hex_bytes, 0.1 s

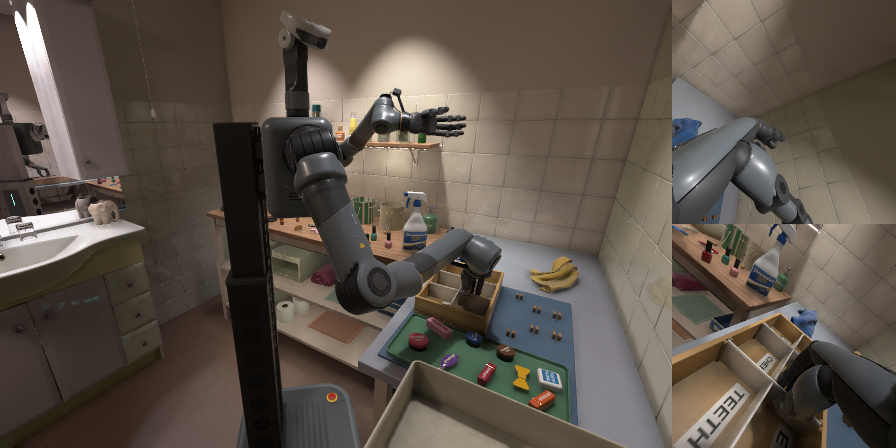R 391 493 802, 1 100 9, 44 -9 89, 1, tips 17 37 123, 24 56 126, 6 54 123, -13 51 121. L 365 -16 1001, 70 -14 -70, -71 -30 -64, 96, tips 17 13 122, 29 -106 123, 6 -107 125, -18 -107 121. Base. Camera 552, 0 32 95, 100 1 0

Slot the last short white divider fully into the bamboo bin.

800800800800800800F408008008008018187FF800800800800800800800800800800800800000800800800800800800800800800800800800800800800
